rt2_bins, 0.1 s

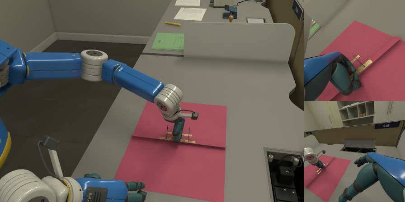R 513 -139 986, -4 75 -66, 98 -10 -17, 96, tips 15 -12 123, 21 106 124, 4 106 125. L 666 246 757, -1 -28 -96, -21 -94 28, 3, tips 18 -33 107, 18 -58 108, 7 -44 68. Camera 629 -550 1480, -6 82 -56, 100 4 -4

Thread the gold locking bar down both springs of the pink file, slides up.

0 128 128 128 128 128 128 0 128 128 128 128 128 128 128 128 128 128 128 128 128 128 128 255 128 128 128 128 128 128 128 128 128
